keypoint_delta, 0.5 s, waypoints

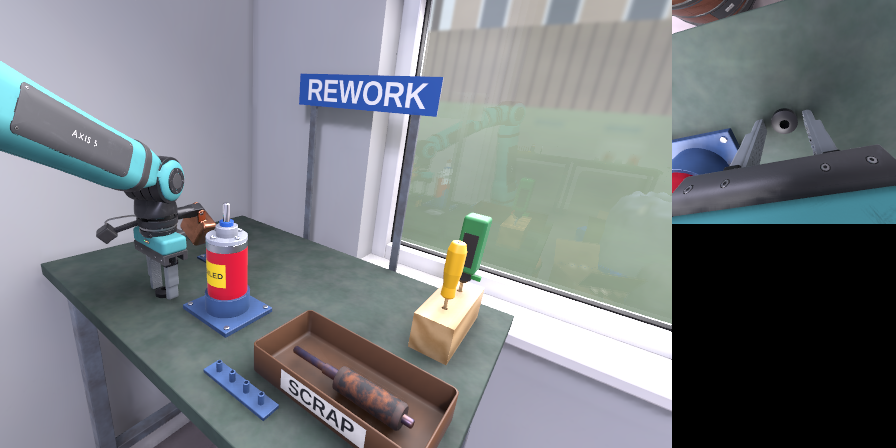R -318 372 611, 1 100 0, -81 0 59, 50. Camera 1168, 3 32 95, 100 -9 0

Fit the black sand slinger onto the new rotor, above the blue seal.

R501502500466499523531499476
